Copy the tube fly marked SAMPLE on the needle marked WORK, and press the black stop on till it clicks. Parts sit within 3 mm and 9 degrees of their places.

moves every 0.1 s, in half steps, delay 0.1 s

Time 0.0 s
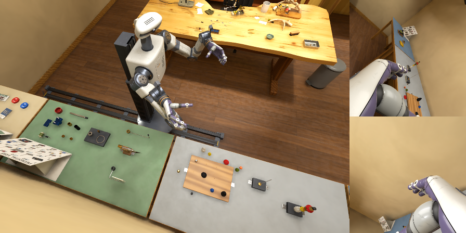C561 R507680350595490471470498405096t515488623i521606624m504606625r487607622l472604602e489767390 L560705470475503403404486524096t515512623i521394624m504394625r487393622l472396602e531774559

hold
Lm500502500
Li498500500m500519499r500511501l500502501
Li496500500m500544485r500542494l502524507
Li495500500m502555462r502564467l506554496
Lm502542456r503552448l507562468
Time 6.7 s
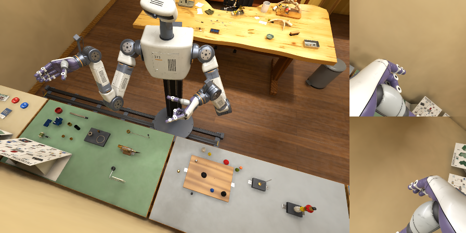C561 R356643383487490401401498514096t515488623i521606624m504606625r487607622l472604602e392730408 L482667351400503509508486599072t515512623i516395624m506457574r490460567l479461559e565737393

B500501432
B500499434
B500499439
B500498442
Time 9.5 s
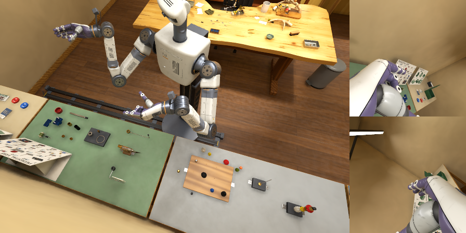C561 R353642449440489420420498560096t515488623i521606624m504606625r487607622l472604602e396730453 L448667359417502556555486582072t515512623i516395624m506457574r490460567l479461559e540737356

B496510500
hold
hold
hold
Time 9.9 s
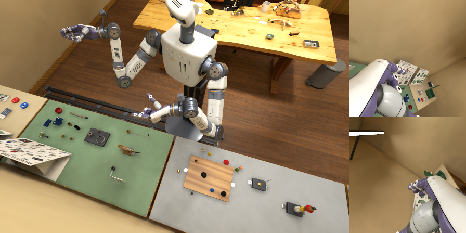C561 R359643447440489421420498560096t515488623i521606624m504606625r487607622l472604602e403730451 L454667357417503556555486582072t515512623i516395624m506457574r490460567l479461559e547737354

hold
hold
hold
hold
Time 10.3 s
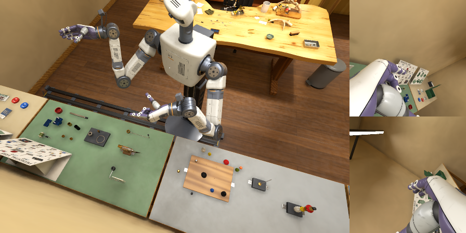C561 R359643447440489420420498560096t515488623i521606624m504606625r487607622l472604602e402730451 L453667357417503556555486582072t515512623i516395624m506457574r490460567l479461559e546737354

hold
hold
L502500500504500501500
L501498502509502504500
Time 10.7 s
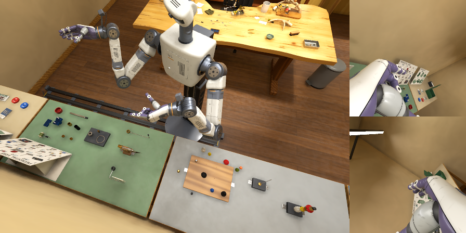C561 R358643447440490420420498560096t515488623i521606624m504606625r487607622l472604602e403730451 L453667357417503556555486582072t515512623i516395624m506457574r490460567l479461559e546737354

L499496506517504506500e502508507
L494496509524504510500e506510510
L495494511532506512500e507514512
L497492512540508514500e506520518
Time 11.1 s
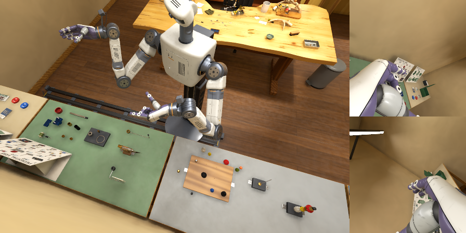C561 R359643447440490420420498560096t515488623i521606624m504606625r487607622l472604602e403730451 L453666358418493557557480579072t515512623i516395624m506457574r490460567l479461559e547738355

L499490512545508516500e505522522
L501490511553510520500e508526527
L504490509560514522500e511528530
L505490503568516524500e512530534
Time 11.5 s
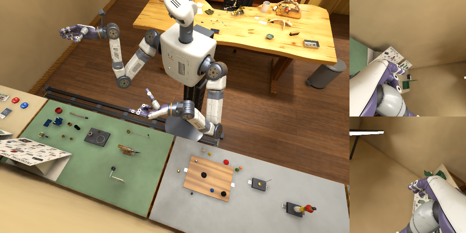C561 R359643447440490420420498560096t515488623i521606624m504606625r487607622l472604602e403730451 L453663361424466556565464567072t515512623i516395624m506457574r490460567l479461559e548742360

L509490498576518524500e511532538
L514492493580520525500e514532541
L519496488588524529500e517534546
L523500481593526530500e518534550
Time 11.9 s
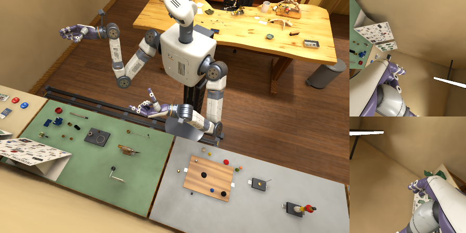C561 R359643447440490420420498560096t515488623i521606624m504606625r487607622l472604602e403730451 L455660360439430537579450536072t515512623i516395624m506457574r490460567l479461559e550748367

L527508474597530531500e520534553
L531514469601532534500e521532555
L535526461604534537500e524530560
L538534456607536542500e523528564
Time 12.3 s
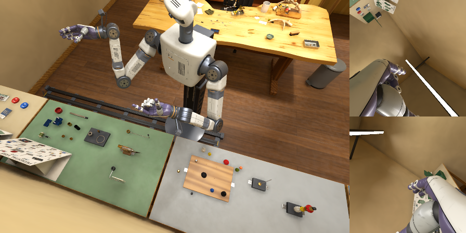C561 R359643447440490420420498560096t515488623i521606624m504606625r487607622l472604602e402730451 L461660353461408491592462487072t515512623i516395624m506457574r490460567l479461559e554755377

L539546452608538546500e524526566
L544558451608538553500e526522567
L545568452605536556500e528520569
L549578455602534559500e527516571
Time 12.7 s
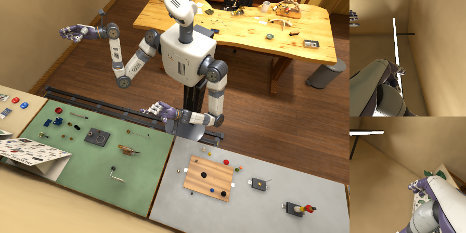C561 R359643447440490420420498560096t515488623i521606624m504606625r487607622l472604602e403730451 L470670342478428434587517453072t515512623i516394624m506457574r490460567l479461559e559760390

L552586460601530565500e527514573
L554594466597526571500e527510573
L557602471595520574500e527506573
L559606478588514576500e527502573
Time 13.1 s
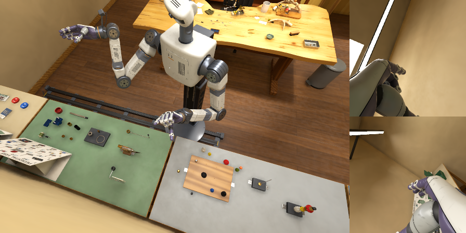C561 R359643447440490420420498560096t515488623i521606624m504606625r487607622l472604602e402730451 L481689332481478404555579472072t515512623i516394624m506457574r490460567l479461559e565763404

L561610487581506579500e527498573
L563610496577500580500e523496570
L567610503571492578500e523492570
L569608512565486577500e522490568
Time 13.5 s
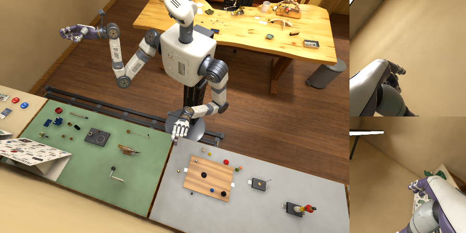C561 R359643447440490420420498560096t515488623i521606624m504606625r487607622l472604602e403730451 L493713329473523406503597523072t515512623i516394624m506457574r490460567l479461559e571762419

L571604520558478573500e521488563
L570598526553472567500e518486558
L570594533546468563500e517484556
L567586538539466558500e516484552
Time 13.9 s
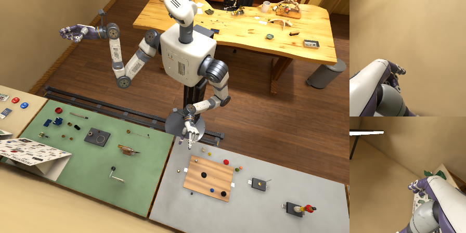C561 R359643447440490420420498560096t515488623i521606624m504606625r487607622l472604602e403730451 L507735333467544416452569555072t515512623i516394624m506457574r490460567l479461559e576760431

L566578542535464550500e513484547
L563570543530464545500e512484542
L557562544525464538500e509484537
L551554542521466532500e508486533
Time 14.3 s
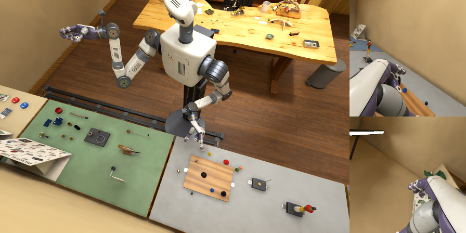C561 R359643447440490420420498560096t515488623i521606624m504606625r487607622l472604602e402730451 L520751342469551420420531551072t515512623i516394624m506457574r490460567l479461559e579756441

L545544541518468527500e505486528
L540538537515472522500e506488524
L535528532510474517500e503490519
L526522525507480512500e502492515
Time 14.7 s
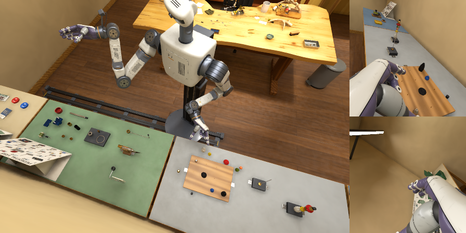C561 R359643447440490420420498560096t515488623i521606624m504606625r487607622l472604602e402730451 L530761350475555420406508534072t515512623i516394624m506457574r490460567l479461559e581753448

L520516520506486508500e501494511
L512510511505492503500e500496506
L505504505e500500502
L502500500500498500500
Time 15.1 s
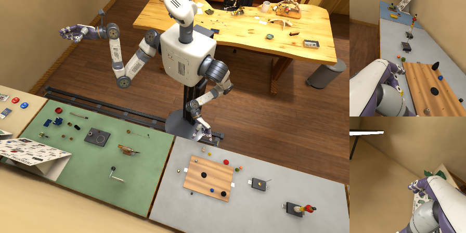C561 R359643447440490420420498560096t515488623i521606624m504606625r487607622l472604602e403730451 L535765354480557420403500524072t515512623i516394624m506457574r490460567l479461559e582752450

L500500500
hold
hold
L495512511500498500500t500491502i500509502e508498492
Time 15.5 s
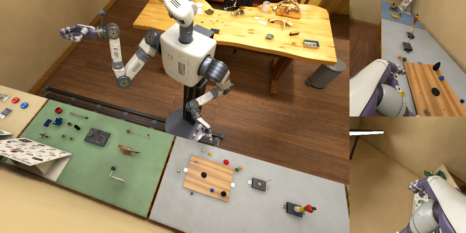C561 R359643447440490420420498560096t515488623i521606624m504606625r487607622l472604602e402730451 L535765354481557420403500523072t515512623i516394624m506457574r490460567l479461559e582752450

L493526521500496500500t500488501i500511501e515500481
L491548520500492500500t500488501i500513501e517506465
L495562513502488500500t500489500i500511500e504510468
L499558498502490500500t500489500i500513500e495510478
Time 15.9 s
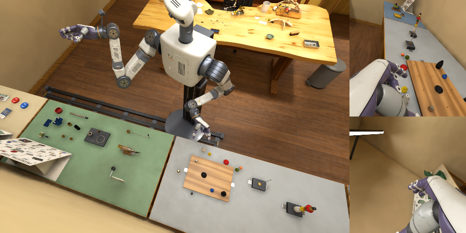C561 R359643447440489420420498560096t515488623i521606624m504606625r487607622l472604602e403730451 L534770358483557420402500520054t515501625i516406625m506457574r490460567l479461559e584752447

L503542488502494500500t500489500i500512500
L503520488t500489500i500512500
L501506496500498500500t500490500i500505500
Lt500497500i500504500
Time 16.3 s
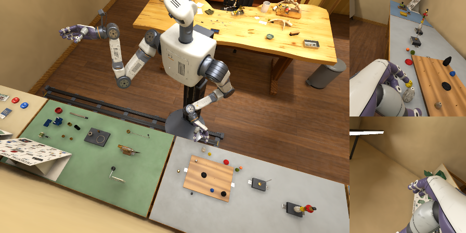C561 R358643447440490420420498560096t515488623i521606624m504606625r487607622l472604602e403730451 L534779356487558419401500515034t515488625i516421625m506457574r490460567l479461559e583754444

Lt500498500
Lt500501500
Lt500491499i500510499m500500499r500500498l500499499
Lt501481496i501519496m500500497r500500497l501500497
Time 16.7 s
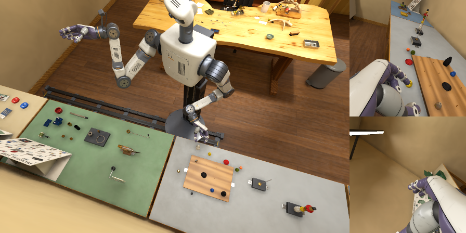C561 R359643447440490420420498560096t515488623i521606624m504606625r487607622l472604602e403730451 L534779356488558419401500515028t515484625i516425626m506457574r490460566l479461559e583754444

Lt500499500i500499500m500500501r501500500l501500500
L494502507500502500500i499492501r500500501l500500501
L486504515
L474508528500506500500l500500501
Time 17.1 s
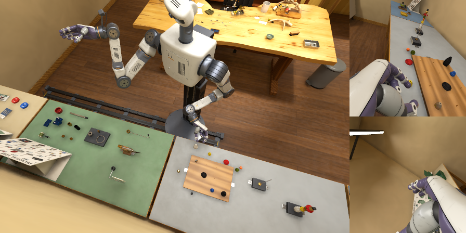C561 R359643447440490420420498560096t515488623i521606624m504606625r487607622l472604602e403730451 L534779357488558419401500515019t515477624i516430625m506457574r491460566l479461559e583754444

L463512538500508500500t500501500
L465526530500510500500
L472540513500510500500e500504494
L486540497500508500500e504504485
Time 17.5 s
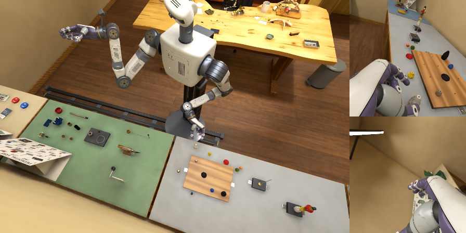C561 R359643447440490421420498560096t515488623i521606624m504606625r487607622l472604602e403730451 L527782363484558420402500520025t515481624i515426625m506457575r490460566l479461560e581754447

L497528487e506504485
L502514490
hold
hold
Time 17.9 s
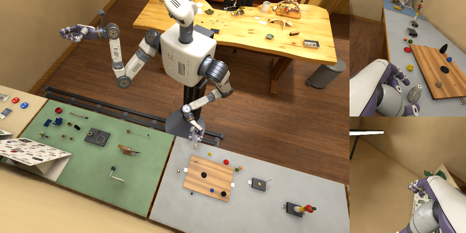C561 R359643447440490420420498560096t515488623i521606624m504606625r487607622l472604602e403730451 L526788361481557420403500523025t515481624i515426625m506457575r490460566l479461560e581754444

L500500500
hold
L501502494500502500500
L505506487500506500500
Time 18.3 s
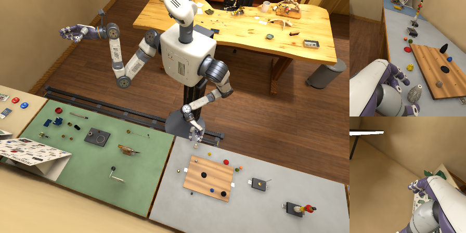C561 R359643447440490420420498560096t515488623i521606624m504606625r487607622l472604602e403730451 L526788361481558421403500523025t515481624i515426625m506457575r490460566l479461560e581754444

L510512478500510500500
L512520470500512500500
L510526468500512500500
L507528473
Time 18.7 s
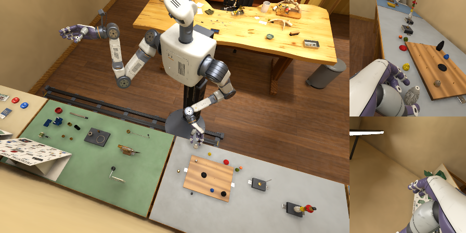C561 R359643447440490420420498560096t515488623i521606624m504606625r487607622l472604602e403730451 L527791357476557422405500530025t515481624i515426625m506457575r490460566l479461560e585754441

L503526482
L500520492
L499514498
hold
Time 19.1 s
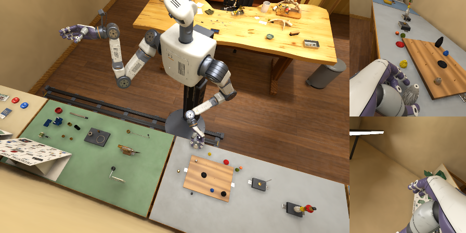C561 R358643447440490420420498560096t515488623i521606624m504606625r487607622l472604602e403730451 L528796353474557422405500532025t515481624i515426625m506457575r490460566l479461560e586754438

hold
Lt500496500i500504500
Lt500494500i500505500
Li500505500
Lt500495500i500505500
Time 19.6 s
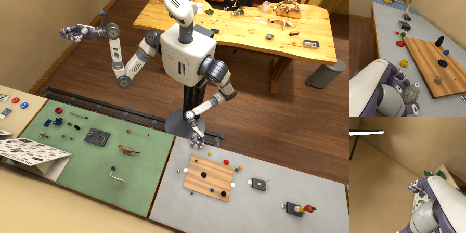C561 R359643447440490420420498560096t515488623i521606624m504606625r487607622l472604602e403730451 L528796353474557422405500532021t515478624i515428626m506457575r490460566l479461560e586754438

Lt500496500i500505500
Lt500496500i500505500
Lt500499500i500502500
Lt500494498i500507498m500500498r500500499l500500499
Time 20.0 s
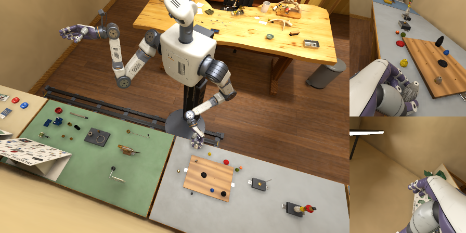C561 R359643447440490420420498560096t515488623i521606624m504606625r487607622l472604602e403730451 L528796353474557422405500532014t515474625i515433626m506457575r490460566l479461560e586754438

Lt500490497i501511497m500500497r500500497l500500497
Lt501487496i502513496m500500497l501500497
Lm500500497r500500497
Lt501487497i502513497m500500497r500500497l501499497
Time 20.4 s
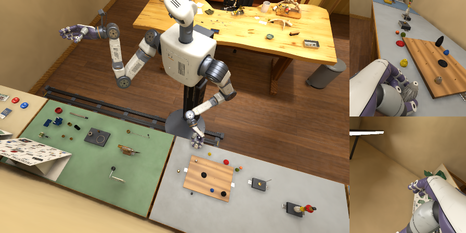C561 R359643447440490420420498560096t515488623i521606624m504606625r487607622l472604602e403730451 L528796353474558422405500532012t515473624i515434625m506457572r490460563l479461557e586754438

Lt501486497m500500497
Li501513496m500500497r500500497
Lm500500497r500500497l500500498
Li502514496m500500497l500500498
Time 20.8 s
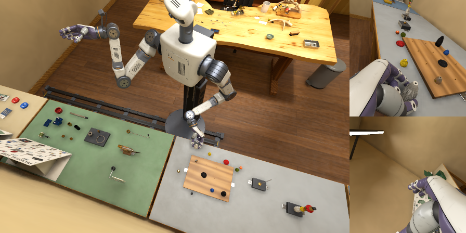C561 R359643447440490420420498560096t515488623i521606624m504606625r487607622l472604602e403730451 L528796353474557422405500532012t515473624i515434625m506456567r490460560l479460554e586754438

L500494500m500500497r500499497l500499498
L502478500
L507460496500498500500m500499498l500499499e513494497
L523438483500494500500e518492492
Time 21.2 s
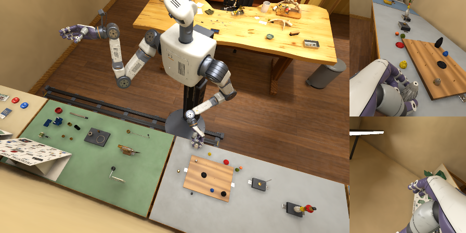C561 R359643447440490420420498560096t515488623i521606624m504606625r487607622l472604602e403730451 L528793354474558423405500532012t515473624i515434625m506456565r490459557l479459552e586754438

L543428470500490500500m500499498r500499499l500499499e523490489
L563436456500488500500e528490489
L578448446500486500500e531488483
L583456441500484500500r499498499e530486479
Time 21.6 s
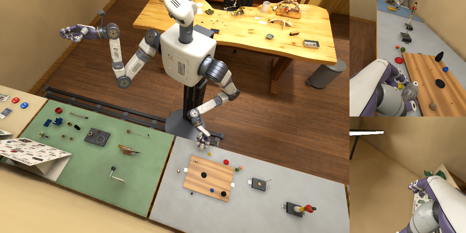C561 R359643447440489420420498560096t515488623i521606624m504606625r487607622l472604602e403730451 L538780347479558421403500525013t515473624i515434625m506455563r490458556l478458551e590752437

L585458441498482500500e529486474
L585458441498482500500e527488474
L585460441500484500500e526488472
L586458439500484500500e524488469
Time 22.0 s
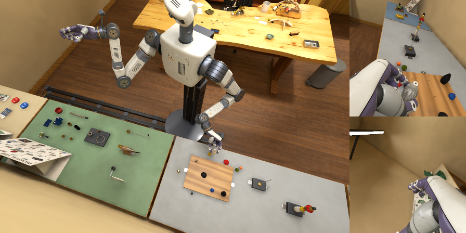C561 R359643447440490420420498560096t515488623i521606624m504606625r487607622l472604602e403730451 L556772335488557419401500514013t515473624i515434625m506455562r490457556l478458551e597749432

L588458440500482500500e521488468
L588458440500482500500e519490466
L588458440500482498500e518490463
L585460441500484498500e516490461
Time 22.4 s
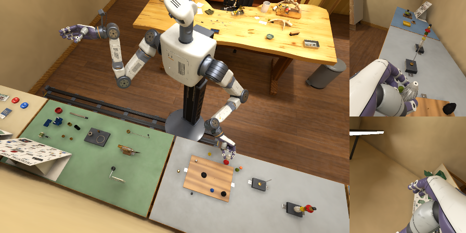C561 R359643447440490420420498560096t515488623i521606624m504606625r487607622l472604602e403730451 L574764323497557418400499503013t515473624i515434625m506455562r490457556l478458551e602747426

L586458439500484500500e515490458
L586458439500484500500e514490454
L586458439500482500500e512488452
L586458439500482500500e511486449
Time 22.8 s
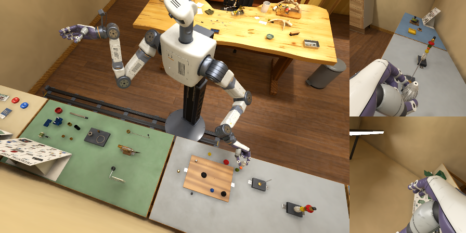C561 R359643447440490420420498560096t515488623i521606624m504606625r487607622l472604602e402730451 L591755311507558419400500492013t515473624i515434625m506455562r490457556l478458551e605745417

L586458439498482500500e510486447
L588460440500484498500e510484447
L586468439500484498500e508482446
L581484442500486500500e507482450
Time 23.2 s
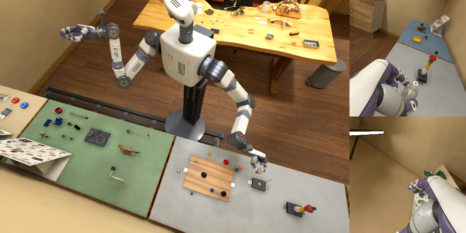C561 R359643447440490420420498560096t515488623i521606624m504606625r487607622l472604602e402730451 L609747299516558420402500480013t515473624i515434625m506455562r490457556l478458551e607742407

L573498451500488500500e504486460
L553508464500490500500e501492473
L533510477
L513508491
